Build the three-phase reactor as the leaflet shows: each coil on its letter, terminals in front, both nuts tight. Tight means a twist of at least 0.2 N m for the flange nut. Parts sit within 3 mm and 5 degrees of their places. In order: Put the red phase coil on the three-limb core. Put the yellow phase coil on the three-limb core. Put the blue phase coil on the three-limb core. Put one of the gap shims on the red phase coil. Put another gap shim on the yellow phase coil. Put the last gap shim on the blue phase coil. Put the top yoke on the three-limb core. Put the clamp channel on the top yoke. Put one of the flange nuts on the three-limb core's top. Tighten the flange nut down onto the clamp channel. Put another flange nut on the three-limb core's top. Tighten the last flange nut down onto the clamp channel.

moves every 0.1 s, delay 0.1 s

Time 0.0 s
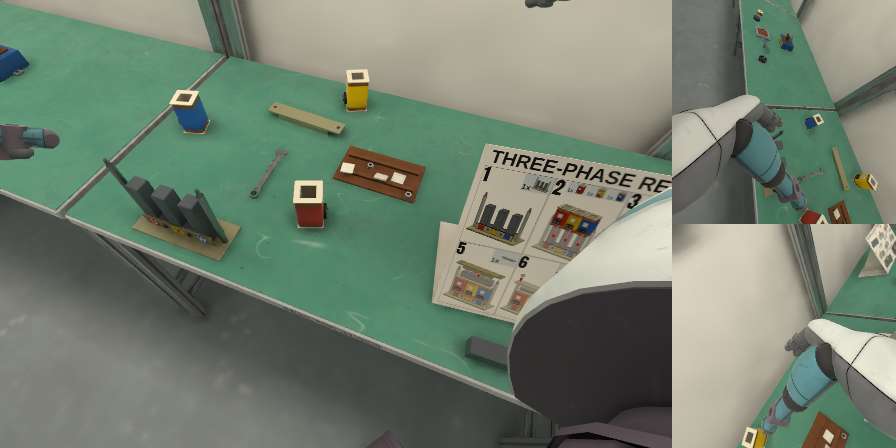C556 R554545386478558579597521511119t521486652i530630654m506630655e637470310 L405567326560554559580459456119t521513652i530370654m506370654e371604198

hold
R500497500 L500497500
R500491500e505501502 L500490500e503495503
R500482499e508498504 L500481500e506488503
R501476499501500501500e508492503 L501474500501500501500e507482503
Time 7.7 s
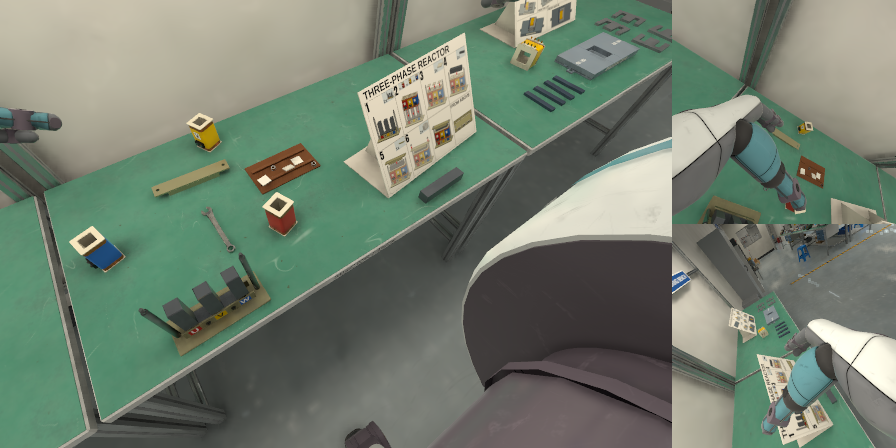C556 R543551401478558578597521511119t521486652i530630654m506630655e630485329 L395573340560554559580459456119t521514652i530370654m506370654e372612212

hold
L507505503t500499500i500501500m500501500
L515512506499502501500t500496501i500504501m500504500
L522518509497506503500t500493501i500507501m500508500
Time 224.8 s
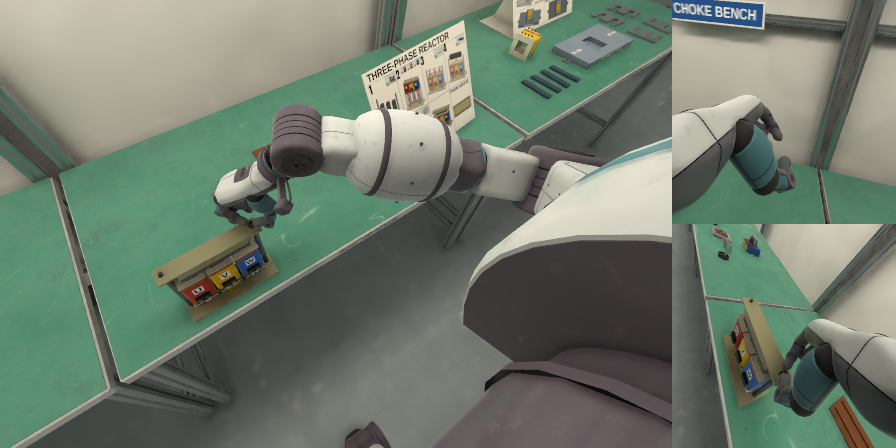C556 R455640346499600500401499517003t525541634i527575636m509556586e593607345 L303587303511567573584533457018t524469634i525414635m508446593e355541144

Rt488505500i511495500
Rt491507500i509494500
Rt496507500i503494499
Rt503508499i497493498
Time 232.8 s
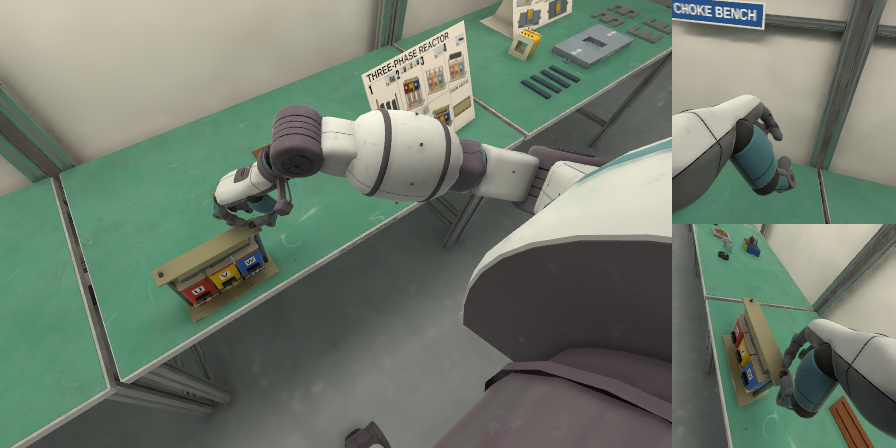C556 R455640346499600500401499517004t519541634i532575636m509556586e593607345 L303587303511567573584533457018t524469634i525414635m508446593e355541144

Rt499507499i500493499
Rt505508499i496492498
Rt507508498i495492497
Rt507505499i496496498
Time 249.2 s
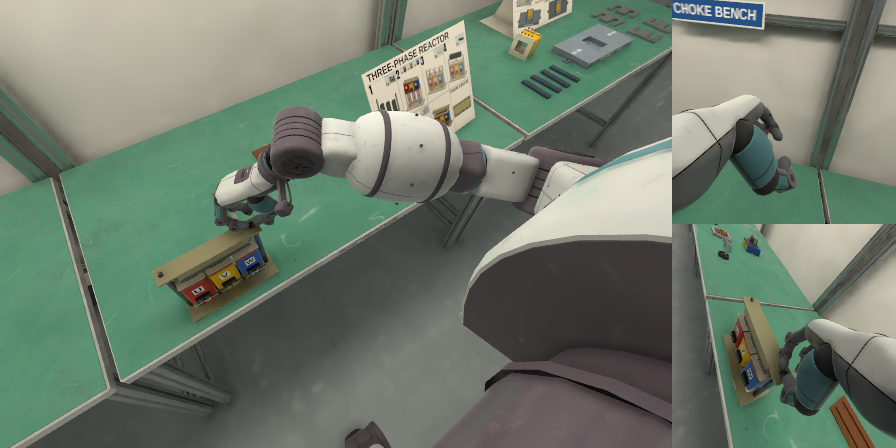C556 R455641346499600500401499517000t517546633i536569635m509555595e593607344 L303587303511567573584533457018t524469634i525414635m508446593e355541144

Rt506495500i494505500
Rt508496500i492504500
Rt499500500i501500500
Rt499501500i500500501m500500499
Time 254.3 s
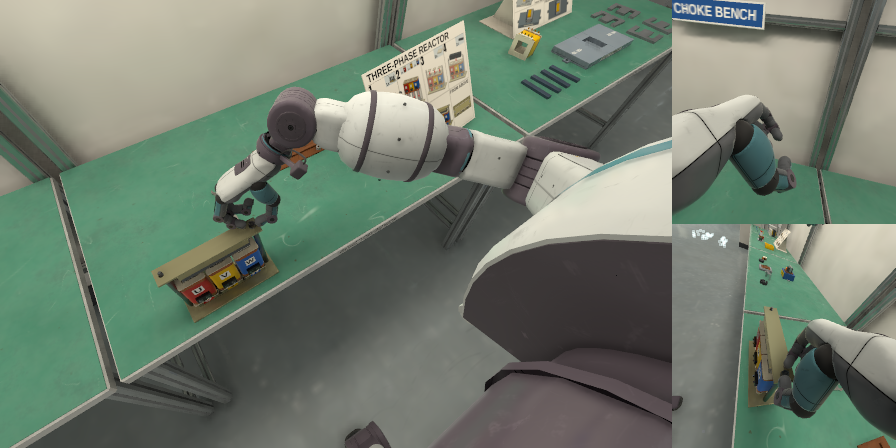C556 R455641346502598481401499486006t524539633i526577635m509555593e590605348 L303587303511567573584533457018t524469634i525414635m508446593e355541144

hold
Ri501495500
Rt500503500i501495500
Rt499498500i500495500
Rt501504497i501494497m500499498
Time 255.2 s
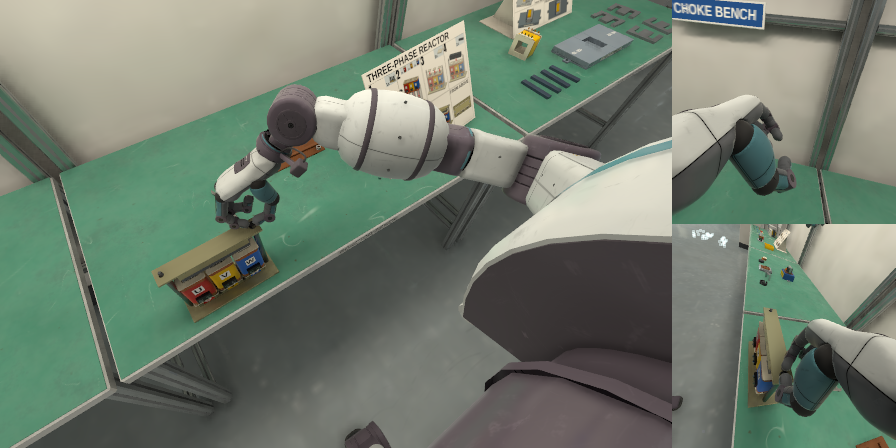C556 R455641346502598481401499486000t524544633i530570636m509554589e590604348 L303587303511567573584533457018t524469634i525414635m508446593e355541144

Rm500500496
Rm500500496
Rt504518491m500500496
R501501503
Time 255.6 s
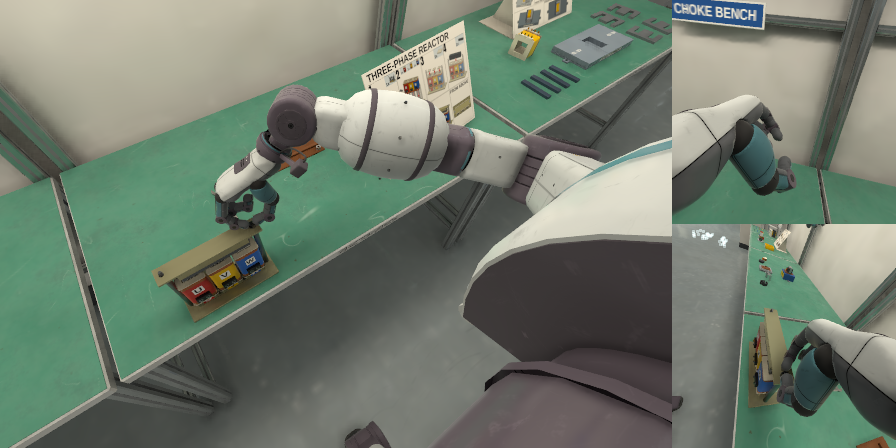C556 R455641346502598481401499486000t522544633i529571636m509554584e590604349 L303587303511567573584533457018t524469634i525414635m508446593e355541144

R501502504500502500500t506518491m500500496
R502502505500505500500
R503503505500508500500
R503503505500510500500m500501498
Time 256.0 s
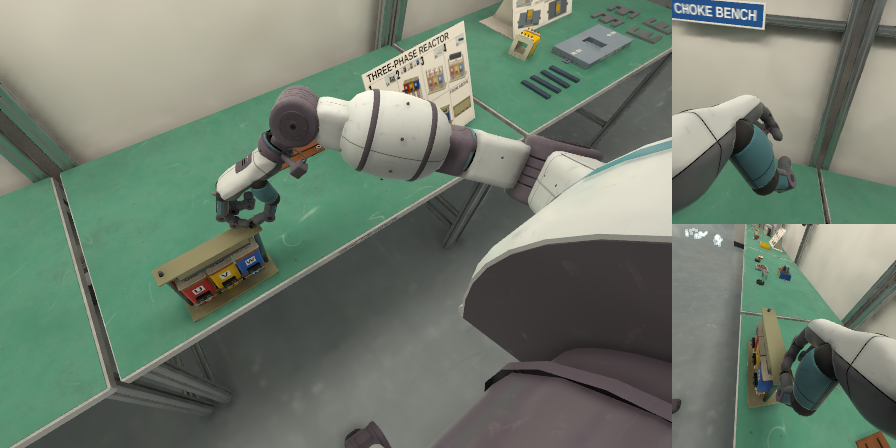C556 R455641347501598481400499490000t524544634i529571637m509554580e591604348 L303587303511567573584533457018t524469634i525414635m508446593e355541144

R504504505500512500500
R504504504500511500500
R504503504500509500500
R503503504500506500500
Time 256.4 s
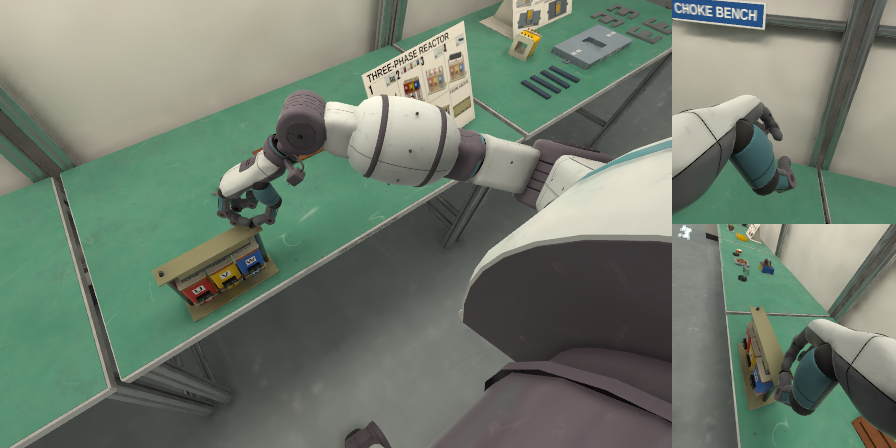C556 R455641347497598481400499506000t526545634i529572637m509555579e594605347 L303587303511567573584533457018t524469634i525414635m508446593e355541144

hold
hold
R503503504
R503503504501501499500
R504503504501506499500
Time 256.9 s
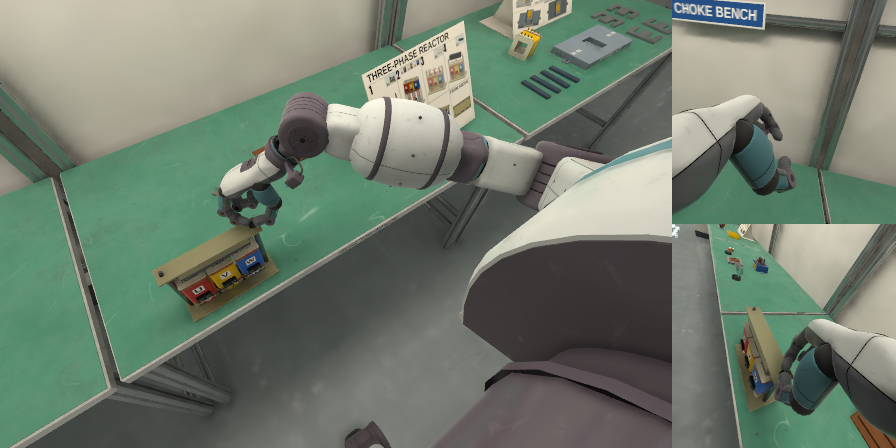C556 R455641347497598481400498510000t526545634i529572637m509555579e595605346 L303587303511567573584533457018t524469634i525414635m508446593e356541144

R505504504500512500500
R505504504500515500500
R506504503500516499500
R505504503500516499500
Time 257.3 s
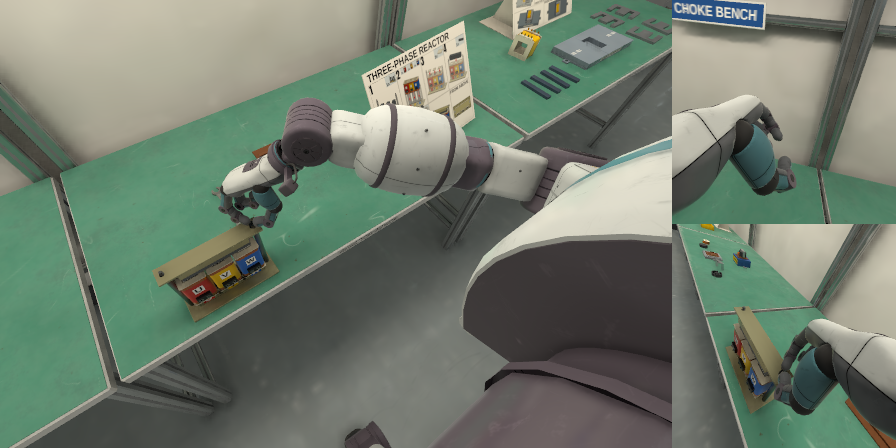C556 R456641347494598482404499527000t526545634i529572637m509555579e597606344 L303587303511567573584533457018t524469634i525414635m508446593e355541144

R505503503500515500500
R505503503500509500500
hold
hold
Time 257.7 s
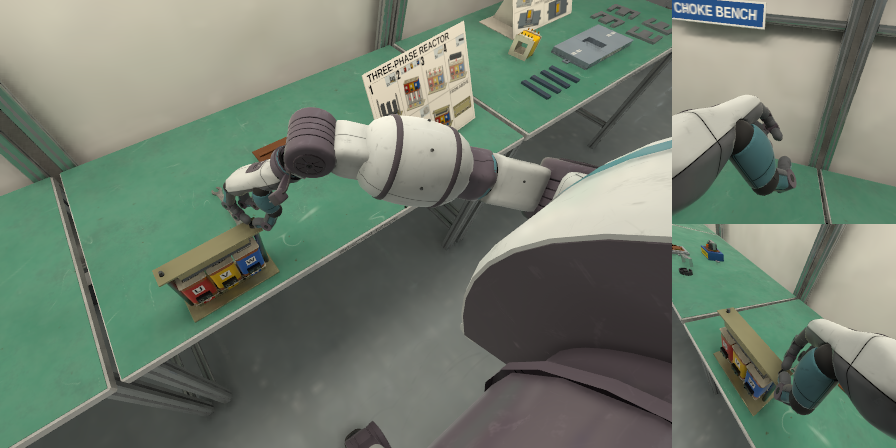C556 R456641347491598483409499543000t527545634i529572637m509555579e598609341 L303587303511567573584533457018t524469634i525414635m508446593e356541144

hold
R505504503500507499500
R505504502500514499500
R506504502500516500500
R506504501500515500500
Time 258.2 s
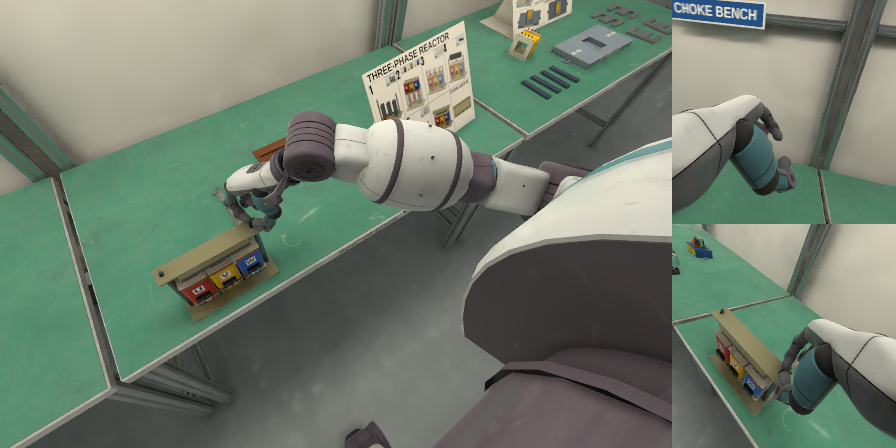C556 R456641347489598483414499551000t527545634i529572637m509555579e598611339 L303587303511567573584532457018t524469634i525414635m508446593e356541144

R505504501500515499500t500516491m500501500
R505503500500515499500
R505503501501510499500
hold
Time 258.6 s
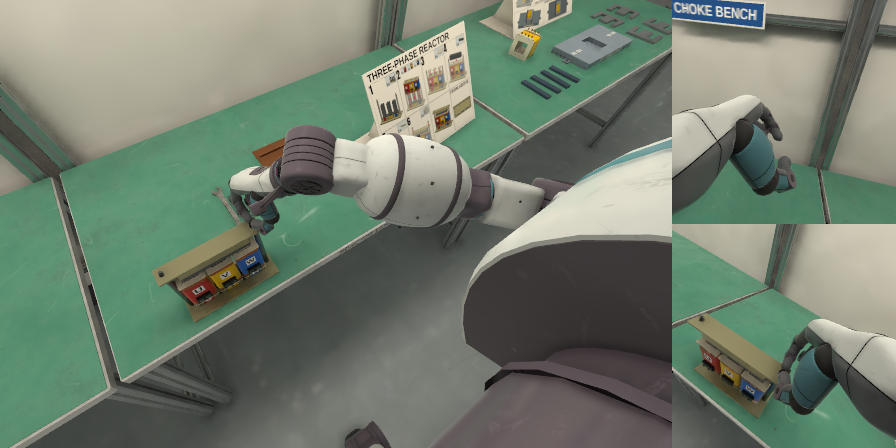C556 R457641347486598486428499569000t527545634i529572637m509556579e596617334 L303587303511567573584532457018t524469634i525414635m508446593e356541144

hold
hold
R505504501500506500500
R506504500500512500500e498507493
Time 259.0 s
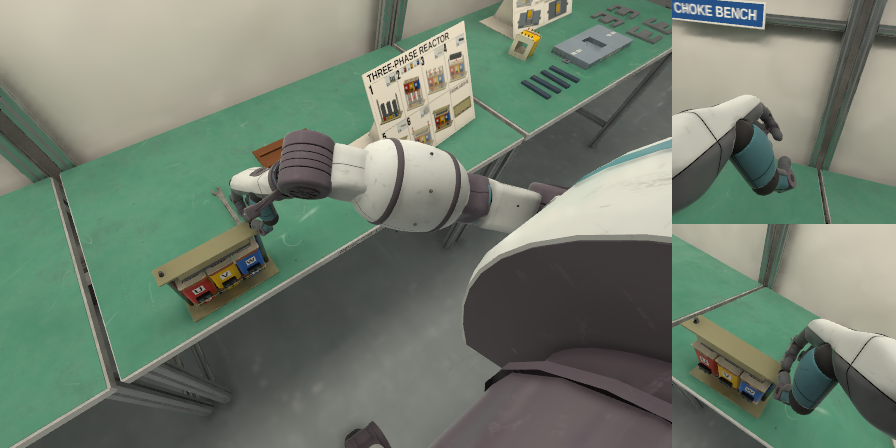C556 R457641347486598487430499571000t527545634i529572637m509556579e596618334 L303587303511567573584533457018t524469634i525414635m508446593e356541144

R506504500499514499500
R506504500499514499500
R505504499500514499500
R505504498500513499500
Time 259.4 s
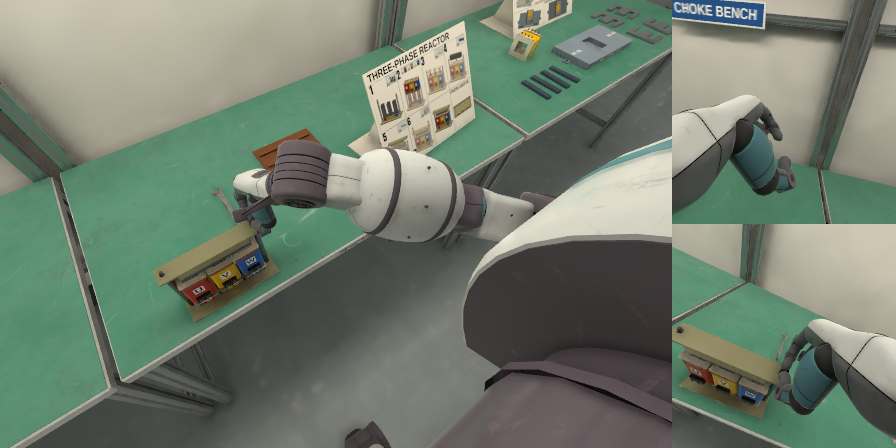C556 R457641347483598489444500583000t527546634i529572637m509556579e593622331 L303587303511567573584532457018t524469634i525414635m508446593e356541144

R505503498500508499500
R505503499500503499500
hold
hold
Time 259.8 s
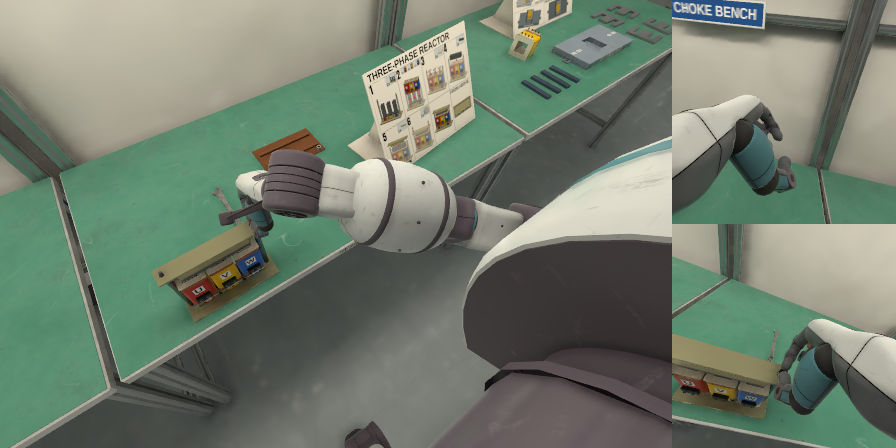C556 R457641346482598492455500589000t527546634i529572637m509556579e589626328 L303587303511567573584532457018t524469634i525414635m508446593e356541144

R500502500t500509496i501490495
R496501500t500499500i500499500
R496500500i500501500
hold
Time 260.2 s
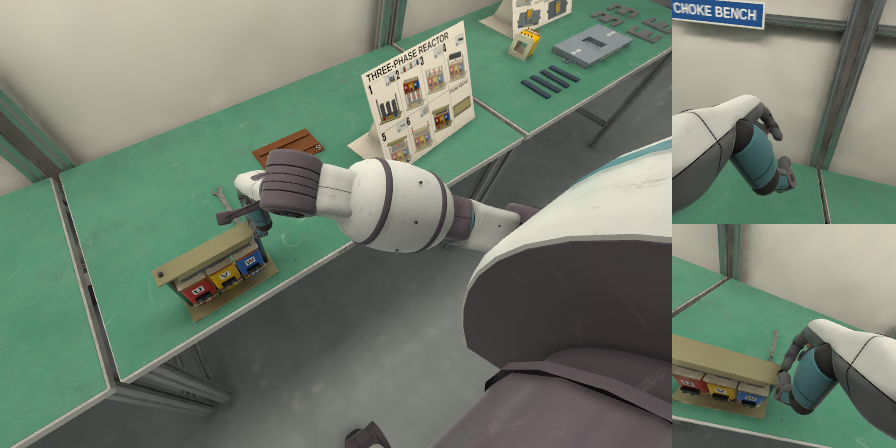C556 R456641346483598491455500589000t526545634i529572637m509556579e587626329 L303587303511567573584533457018t524469634i525414635m508446593e355541144

Rt501499500i500502500
Rt501499500i500502500
Rt501495499i500506500m500500501
Rt499495499i499505499m500499506
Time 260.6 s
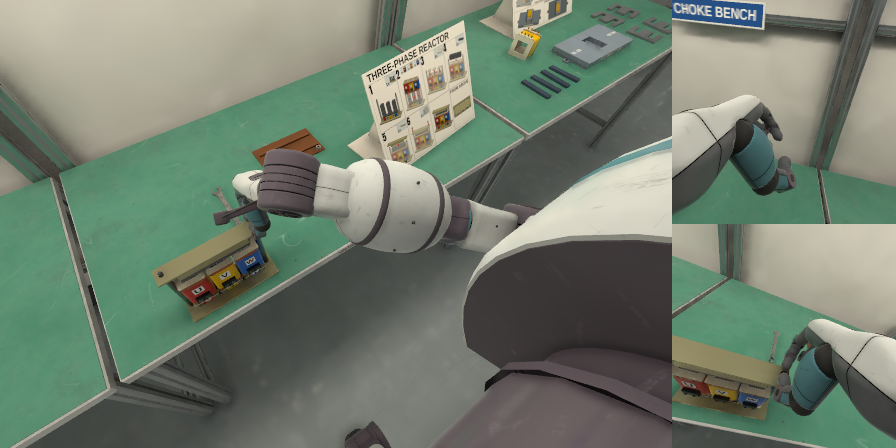C556 R456641346483598491455500589001t527543634i529573637m509556579e587626329 L303587303511567573584533457018t524469634i525414635m508446593e355541144

Rt498497499i498503499m500500507
Ri498500499m500500507
Rt498501500m500500507
Rm500499506
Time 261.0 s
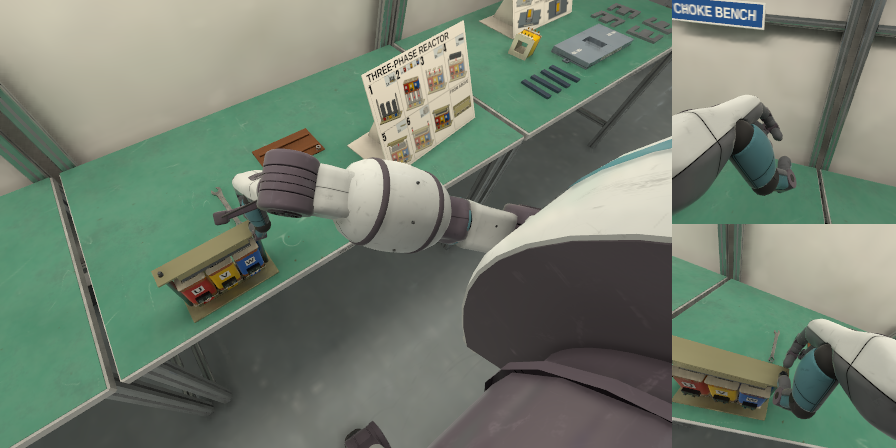C556 R456641346483598491455500589007t525539633i527578636m509556585e587626329 L303587303511567573584533457018t524469634i525414635m508446593e355541144

Rm500499505
Rm500499503
hold
hold
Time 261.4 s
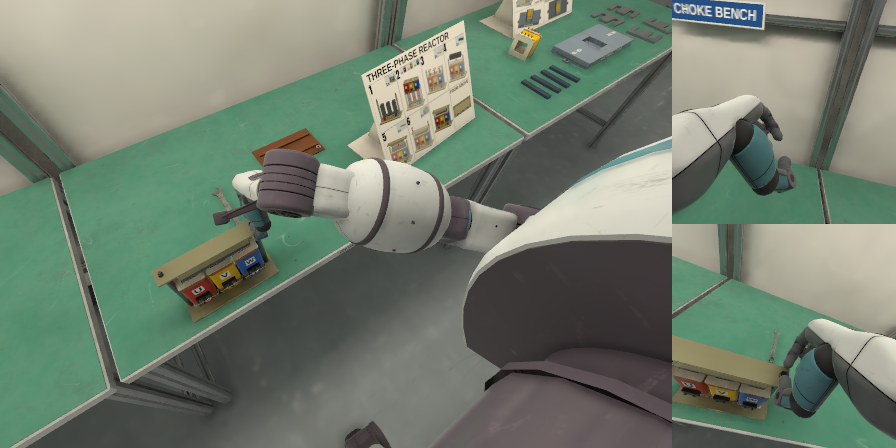C556 R456641346483598491455500589006t524540633i526577636m509554592e587626329 L303587303511567573584533457018t524469634i525414635m508446593e355541144

R500496500
R500491500
R502489503501496499500
R505489506502492497500
R508491511503486495500
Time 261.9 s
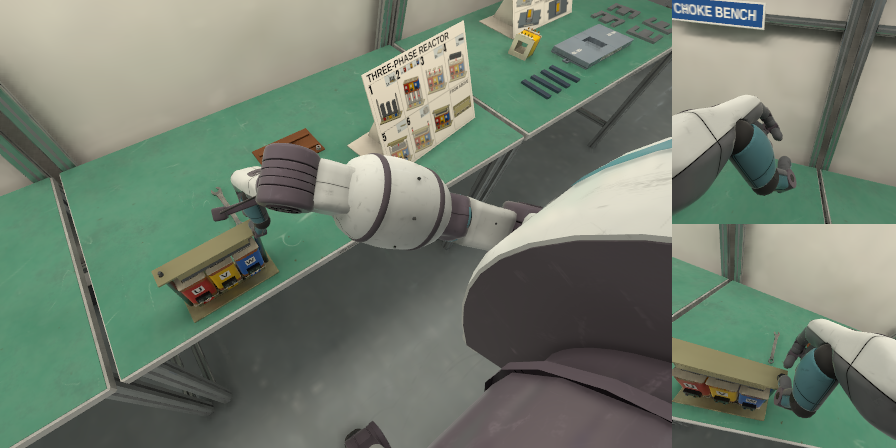C556 R456638347483598492453499588005t524540633i526577636m509554592e586625330 L303587303511567573584533457018t524469634i525414635m508446593e355541144

R510493515504481493500
R511496516505480493500
R511497515505481494500
R511499513504485495500
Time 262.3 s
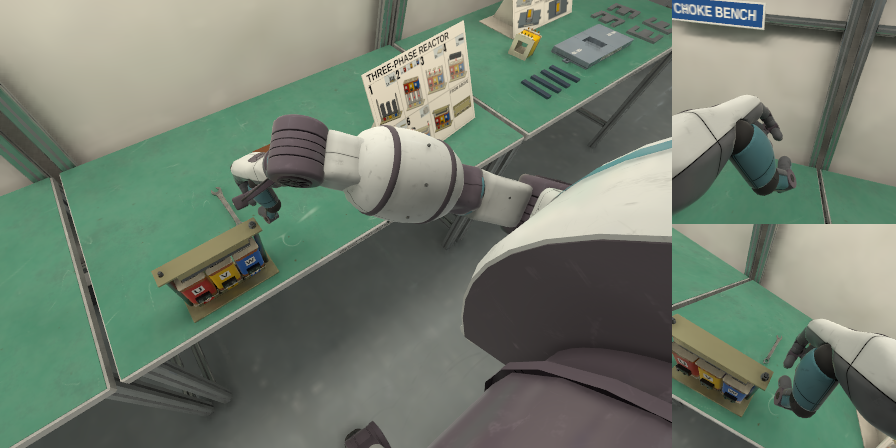C556 R460635352494600496432499574005t524540633i526577636m509554592e592615338 L303587303511567573584533457018t524469634i525414635m508446593e355541144

R509499511503491497500
R505500506501496499500
hold
hold
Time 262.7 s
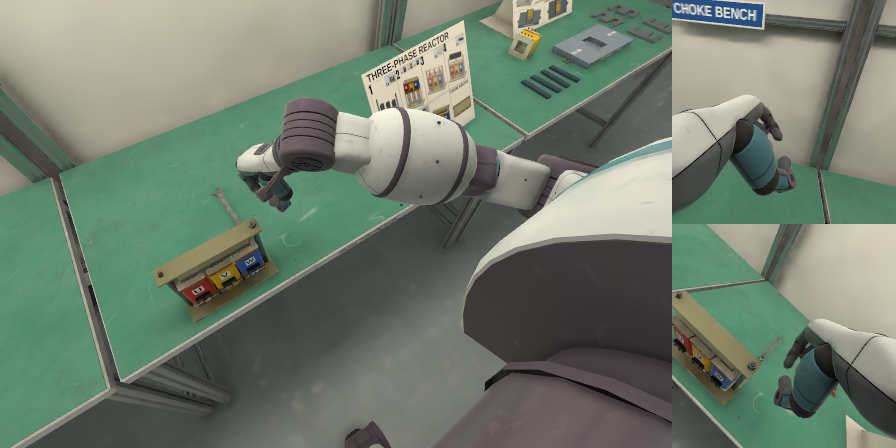C556 R464634357500600500422500562005t524540633i526577636m509554592e596609341 L303587303511567573584533457018t524469634i525414635m508446593e355541144

hold
R497501496499496501500
R493501492498490502500
R492501490497483502500
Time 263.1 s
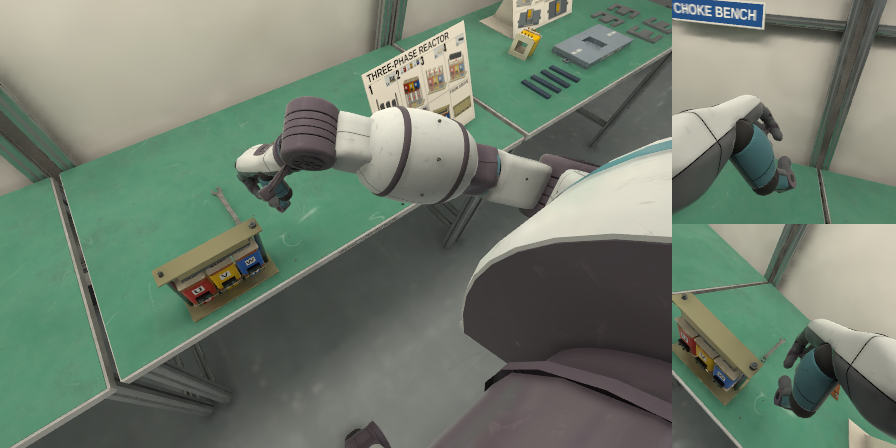C556 R463634356499600499419500559005t524540633i526577636m509554592e597609341 L303587303511567573584533457018t524469634i525414635m508446593e355541144

R491502490495477503500
R490503489493473503500
R489503489492471503500
R489504490492471502500
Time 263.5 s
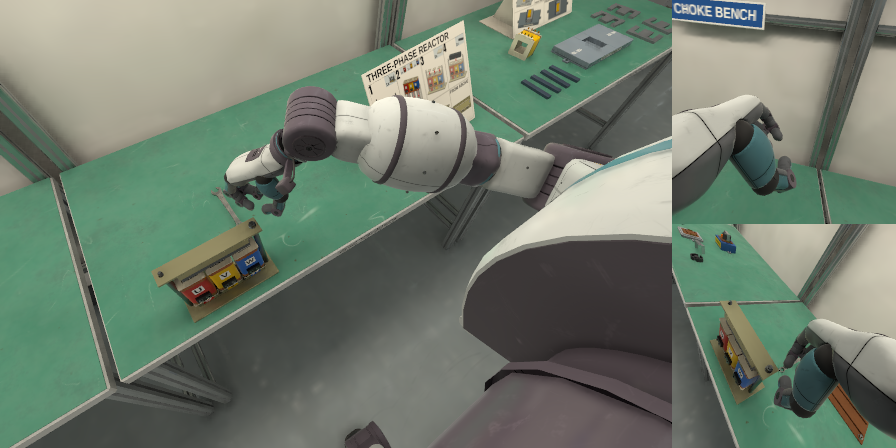C556 R459635351498600492404500527005t524540633i526577636m509554592e598605344 L303587303511567573584533457018t524469634i525414635m508446593e355541144

R490505491492473502500
R492506493494480501500
R494507494496486500500
R496508496497493500500
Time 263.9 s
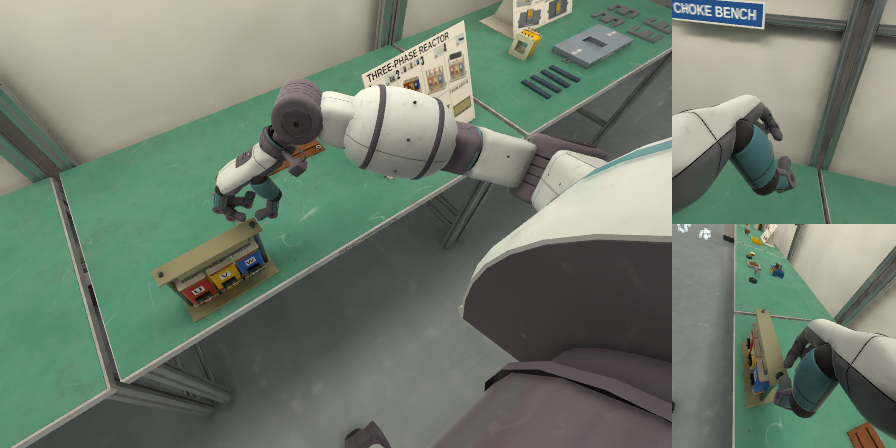C556 R455638347501598483400499492005t524540633i526577636m509554592e592603348 L303587303511567573584533457018t524469634i525414635m508446593e355541144

R499508499
R500507500500500500500
R500505500
R500503500
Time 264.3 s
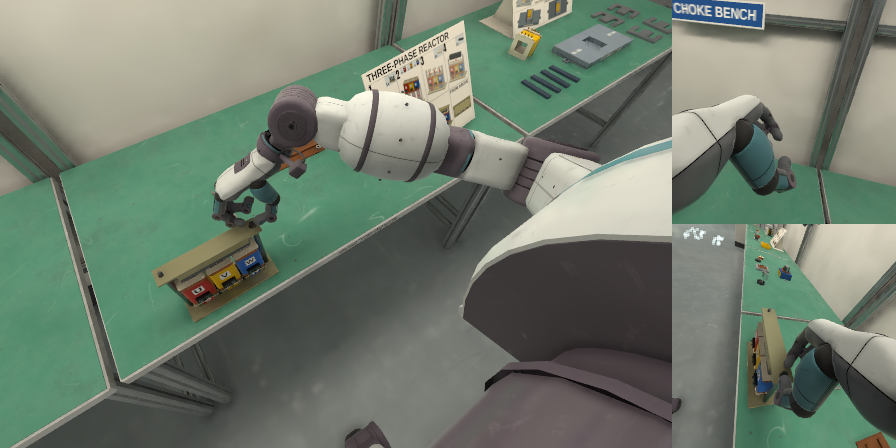C556 R454641346501598481401499488005t524540633i526577636m509554592e590605348 L303587303511567573584533457018t524469634i525414635m508446593e355541144

hold
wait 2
R500501500
R500502500
R500502500
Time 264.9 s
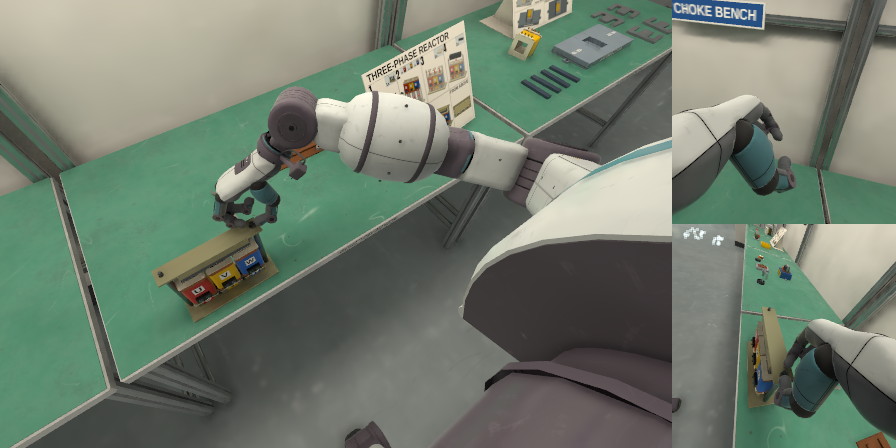C556 R454641346501598481401499488005t524540633i526577636m509554592e590605348 L303587303511567573584533457018t524469634i525414635m508446593e355541144

R500502500
R500502500
R500503499
R500500500
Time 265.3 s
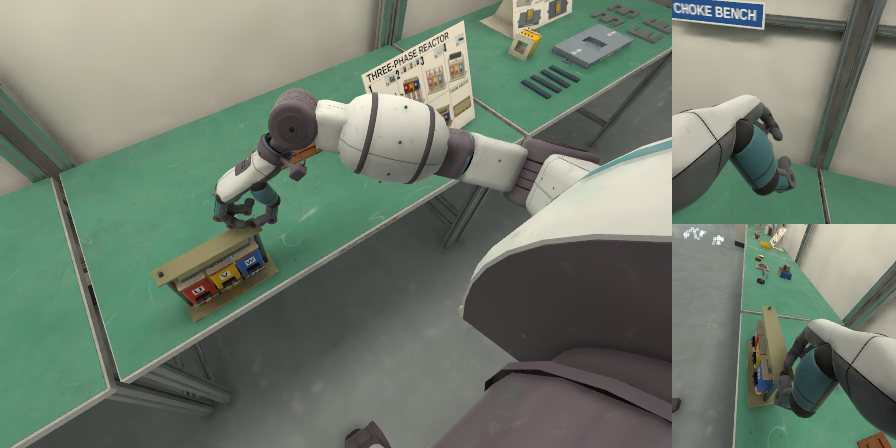C556 R454642346501598481401499489005t524540633i526577636m509554592e590606347 L303587303511567573584533457018t524469634i525414635m508446593e355541144

hold
hold
hold
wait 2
R500498499
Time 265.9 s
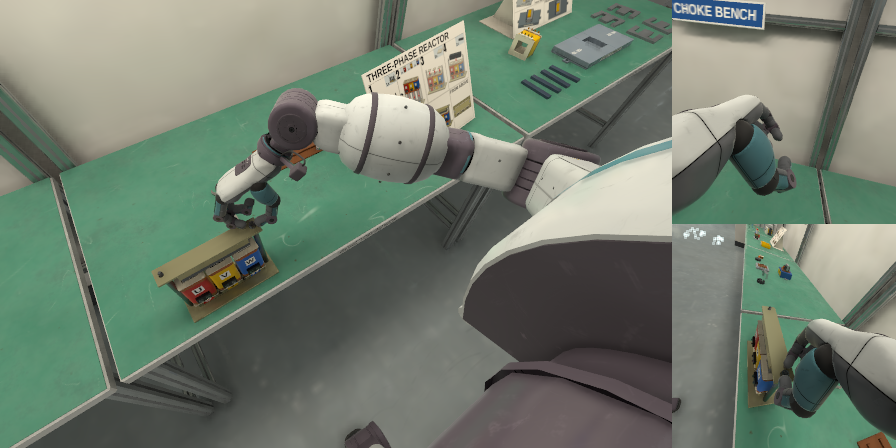C556 R454642346501598481401499488005t524540633i526577636m509554592e590605347 L303587303511567573584533457018t524469634i525414635m508446593e355541144

R501496499t500501500i500498500
R501496500t500504500i501495500
hold
Rt500504500i501495500
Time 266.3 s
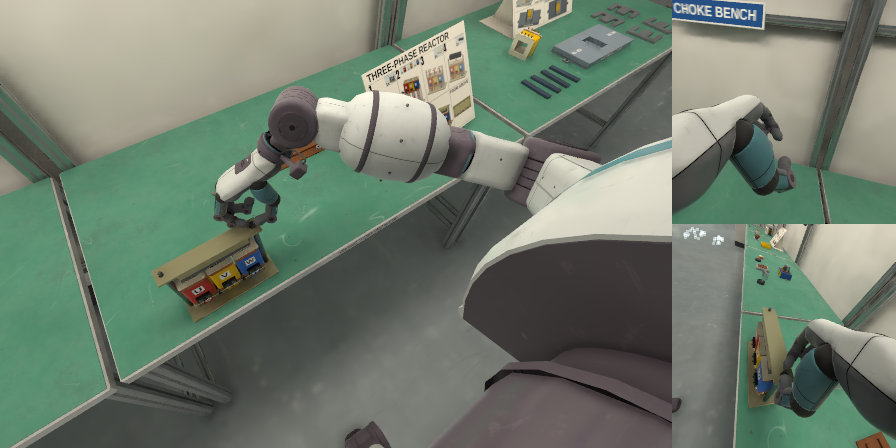C556 R455641346501598481401499488002t524542633i527574636m509554592e590605348 L303587303511567573584533457018t524469634i525414635m508446593e355541144

Rt500503500i500495500
Rt500498500i500495500
Rt500502498i500497498
Rt501509495i502491494m500500497
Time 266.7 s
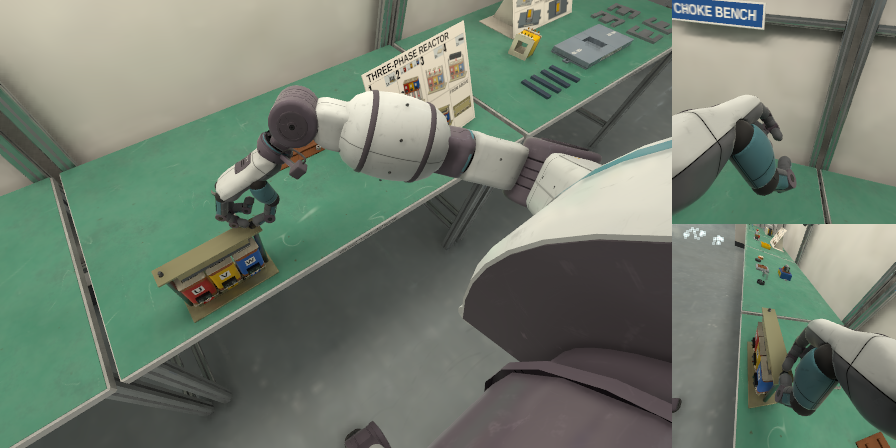C556 R455641346501598481401499488000t524543634i527571637m509554592e590605348 L303587303511567573584533457018t524469634i525414635m508446593e355541144

Rt502516492i503486490m500499496
Rt502517492i503484490
R500500500t503518491i504482489m500500496
Rt502518491m500500496
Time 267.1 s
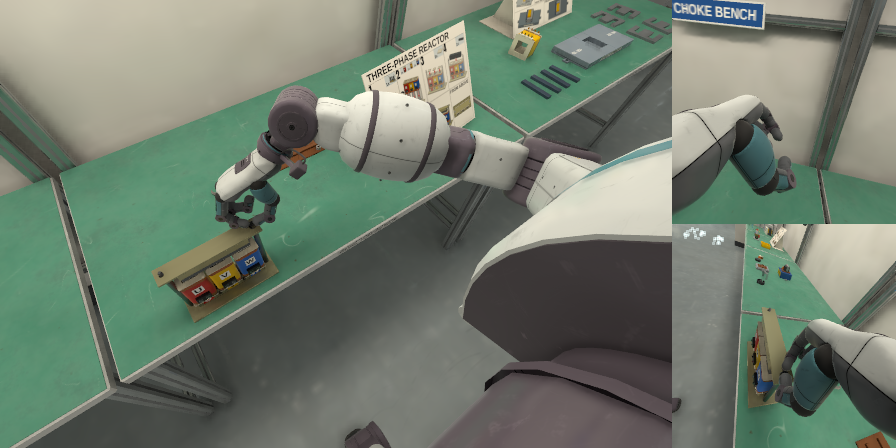C556 R455641346501598481401499489000t524544633i531571636m509553589e590605348 L303587303511567573584533457018t524469634i525414635m508446593e355541144

Rm500500496
Rt504518491m500500496
hold
Rt506518490m500500496
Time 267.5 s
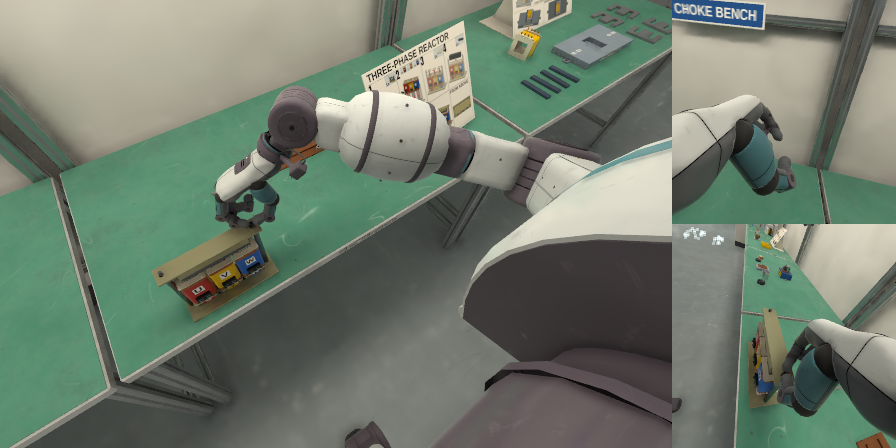C556 R455641346501598481401499488000t522544633i527571636m509554584e590605348 L303587303511567573584533457018t524469634i525414635m508446593e355541144

R501502503499501500500
R501502504500502500500
R502502504500505500500m500501498
R503503504500508500500
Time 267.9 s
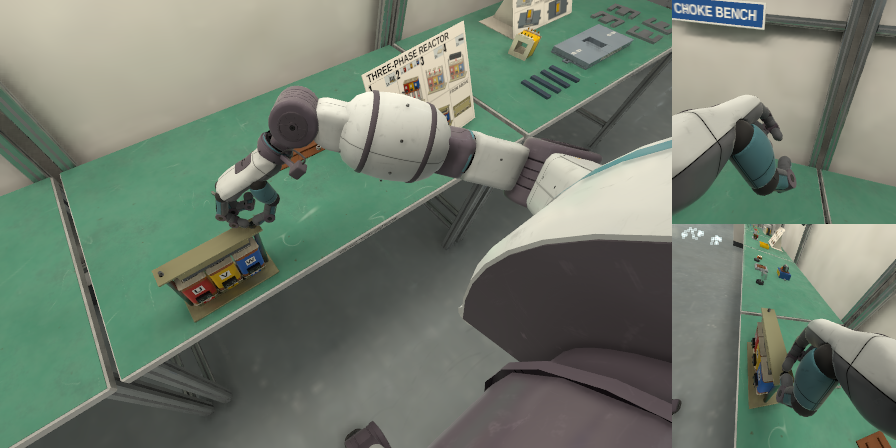C556 R455641346501598481400499490000t523544633i527571636m509553580e590605348 L303587303511567573584533457018t524469634i525414635m508446593e355541144

R504503505500511500500
R505504505500512500500i504482489m500502499
R505503505500511500500
R504503504500509500500
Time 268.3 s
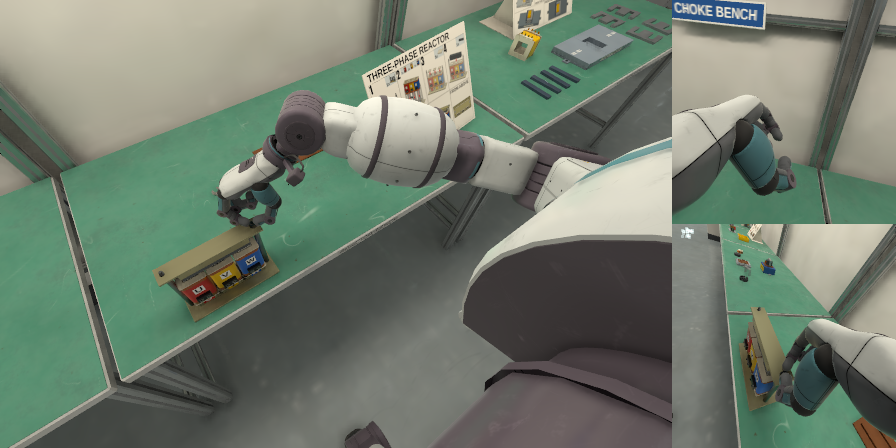C556 R455641347498598481400499506000t525545633i527572637m509555579e594605346 L303587303511567573584533457018t524469634i525414635m508446593e356541144

R503503503500506500500
hold
hold
hold
R504503503500507500500
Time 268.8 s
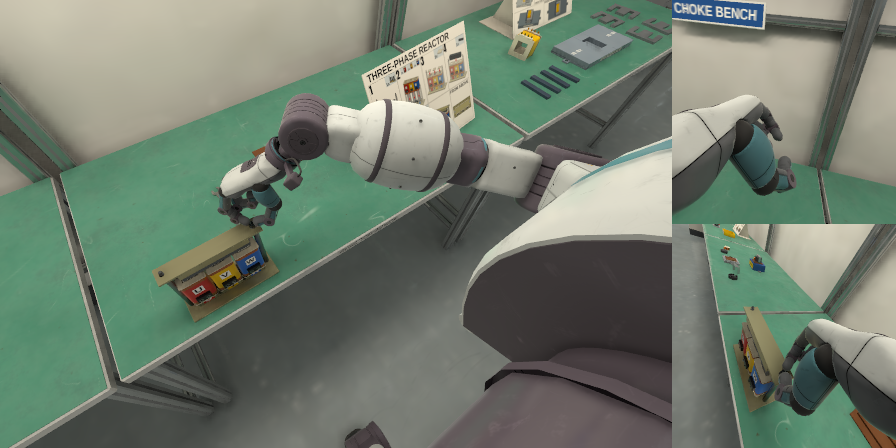C556 R455641347496598481401499512000t525545633i527572637m509556578e595606345 L303587303511567573584533457018t524469634i525414635m508446593e355541144

R505503504500513500500
R506503503500516500500
R506503503500516499500t501516491
R505503502500516499500
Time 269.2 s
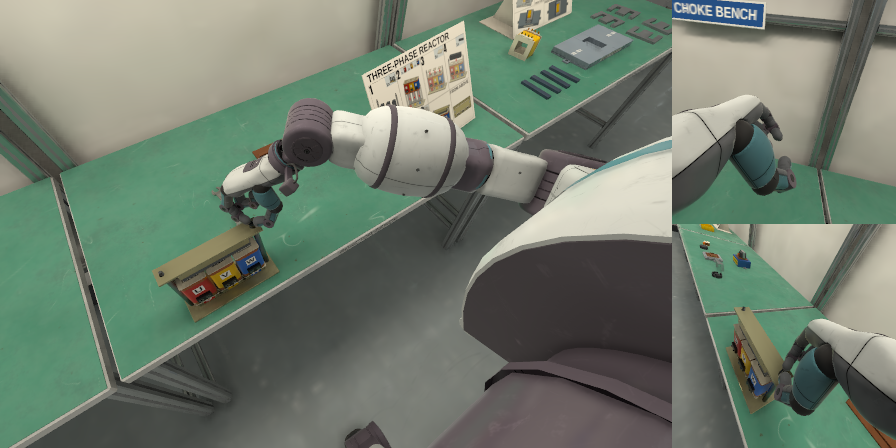C556 R456641347493598481404498527000t526545633i527572637m509556578e598607343 L303587303511567573584533457018t524469634i525414635m508446593e356541144

R505503502500515500500
R505503502501510500500
hold
R504503502500501499500
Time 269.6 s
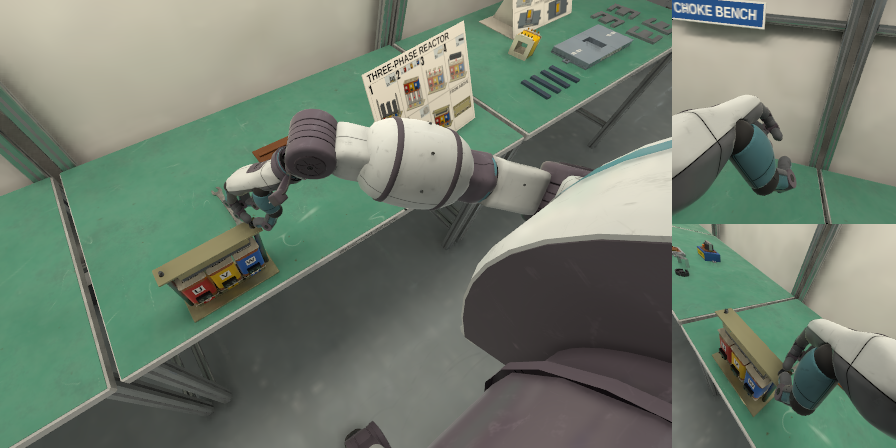C556 R456641347489598483411498545000t526545633i527572637m509556578e598611339 L303587303511567573584532457018t524469634i525414635m508446593e356541144

hold
R504503502500501499500
R505503502500507499500
R506504502500513500500
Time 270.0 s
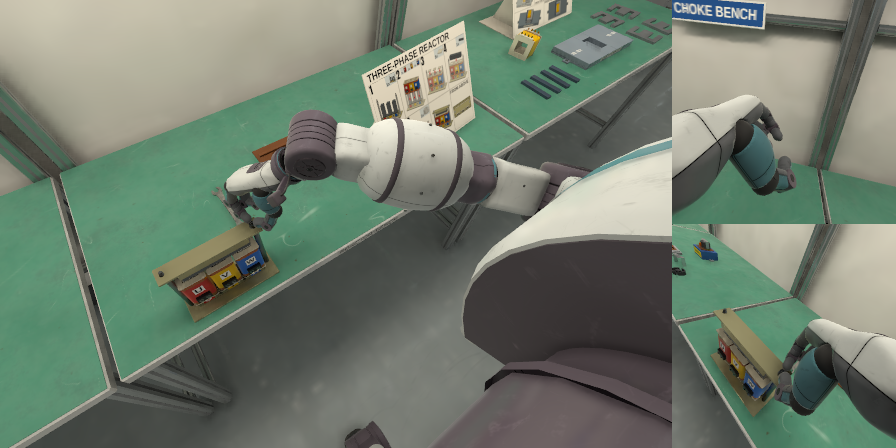C556 R456641347490598483411499546000t526545633i527572637m509556578e598611339 L303587303511567573584533457018t524469634i525414635m508446593e356541144

R506504501500515500500
R505503500500515499500
R504503498500516499500
R504501495500515500500t501508497i504482490
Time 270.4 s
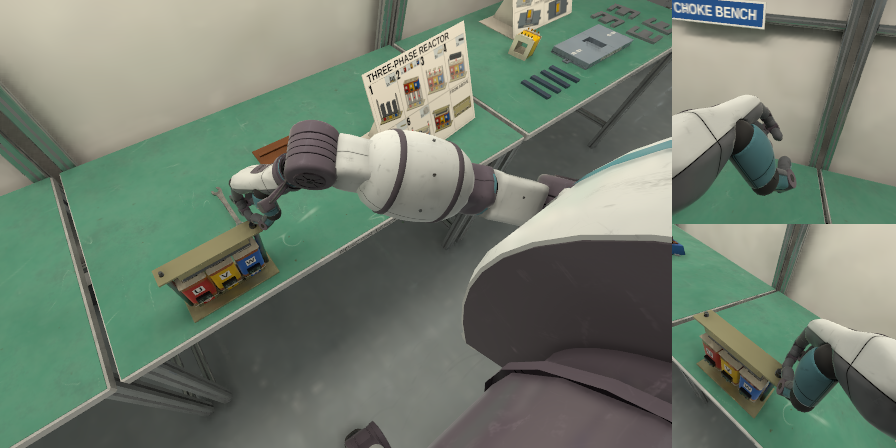C556 R457642348487598485422499563000t526554628i527570636m509556578e598615335 L303587303511567573584532457018t524469634i525414635m508446593e356541144

hold
hold
R501501496500500499500t501509496i504481489
Rt501510495
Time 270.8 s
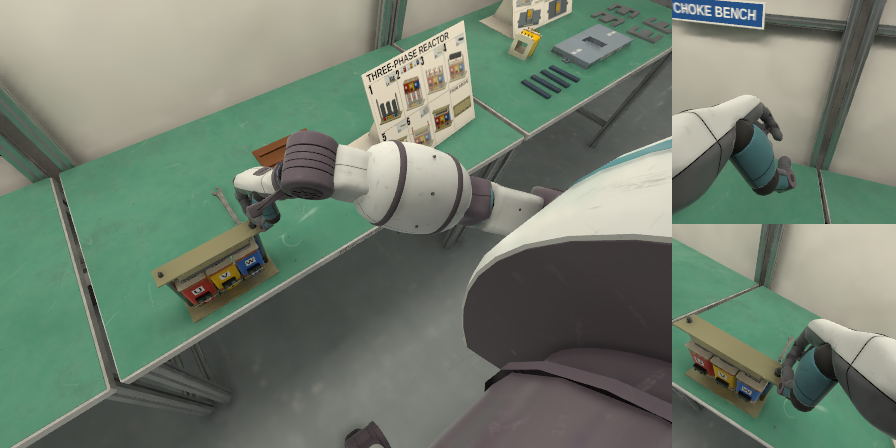C556 R458642348485598487432499573000t526554629i527569636m509556578e596619332 L303587303511567573584533457018t524469634i525414635m508446593e355541144

hold
R500499499500500500500t500506497i503485491m500501497
Rt500501499i502489494
Rt499498501i501493496m500501497
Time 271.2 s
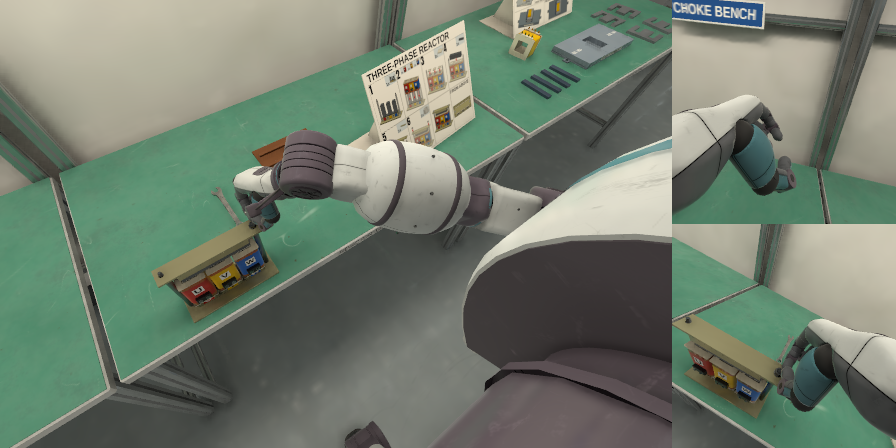C556 R457642348485598487432499574000t525554630i528568636m509557578e596619332 L303587303511567573584532457018t524469634i525414635m508446593e355541144

Rt499495502i500497498m500500499
Rm500498504
R500500500i501497498m500498506
Rm500498507
